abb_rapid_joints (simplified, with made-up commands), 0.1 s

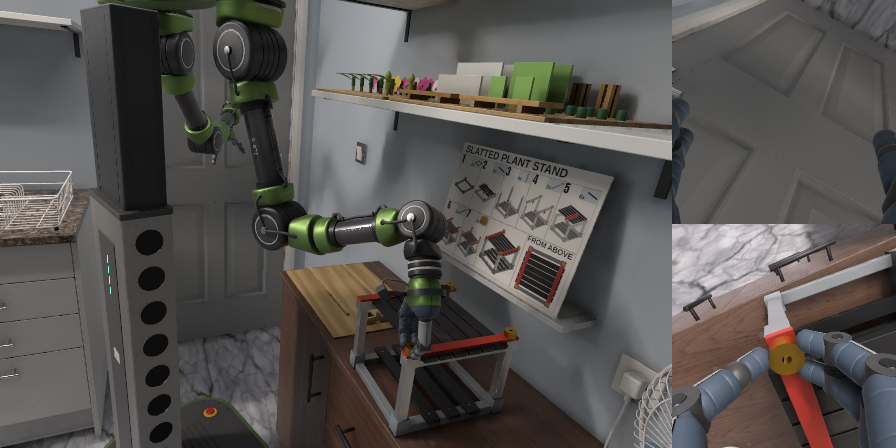R joints 76 10 101 -26 -87 -134, 161 -683 1009, 5 7 -100, 58 81 9, 18, tips 0 -18 145, 12 17 146, -12 17 146. L joints 41 37 76 -30 -114 -46, 531 685 1111, 33 34 -88, -94 6 -33, 126, tips 0 75 145, 12 -74 147, -12 -74 147. Torso joints 771. Base. Camera -440 -1066 1471, 66 68 -32, 73 -67 8
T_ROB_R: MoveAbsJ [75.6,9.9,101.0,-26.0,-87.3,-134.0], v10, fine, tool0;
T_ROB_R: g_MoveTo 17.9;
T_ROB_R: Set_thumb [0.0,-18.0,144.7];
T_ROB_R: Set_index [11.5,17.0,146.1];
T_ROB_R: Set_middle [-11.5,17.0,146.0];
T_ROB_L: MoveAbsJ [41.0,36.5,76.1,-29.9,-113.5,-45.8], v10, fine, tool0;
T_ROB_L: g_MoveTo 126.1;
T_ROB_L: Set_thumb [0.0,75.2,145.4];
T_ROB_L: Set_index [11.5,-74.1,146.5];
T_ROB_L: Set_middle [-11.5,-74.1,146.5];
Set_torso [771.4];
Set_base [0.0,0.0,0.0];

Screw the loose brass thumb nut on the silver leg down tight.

T_ROB_R: MoveAbsJ [74.0,14.3,95.1,-36.6,-104.6,-103.3], v500, fine, tool0;
T_ROB_R: g_MoveTo 2.6;
T_ROB_R: Set_thumb [0.0,-10.4,142.5];
T_ROB_R: Set_index [11.5,11.2,144.6];
T_ROB_R: Set_middle [-11.5,10.7,144.4];
Set_base [-0.1,0.0,0.0];
